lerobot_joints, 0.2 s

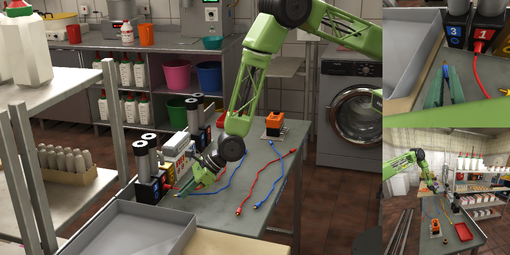R joints -12 60 101 25 -29 -11, 1038 150 54, 74 -6 -68, -9 -100 0, 13. Torso joints 768. Base. Camera 1205 1421 845, -16 -91 -39, -98 20 -7
{"j1.pos": -11.6, "j2.pos": 59.8, "j3.pos": 100.7, "j4.pos": 25.1, "j5.pos": -29.3, "j6.pos": -10.8, "grip.pos": 12, "t1.pos": 768.3, "forward.pos": 0.0, "left.pos": 0.0, "turn_left.pos": 0.0}

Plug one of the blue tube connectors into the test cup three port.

{"j1.pos": -13.2, "j2.pos": 60.5, "j3.pos": 97.8, "j4.pos": 43.3, "j5.pos": -29.6, "j6.pos": -19.8, "grip.pos": 0, "t1.pos": 768.3, "forward.pos": 0.0, "left.pos": 0.1, "turn_left.pos": 0.0}
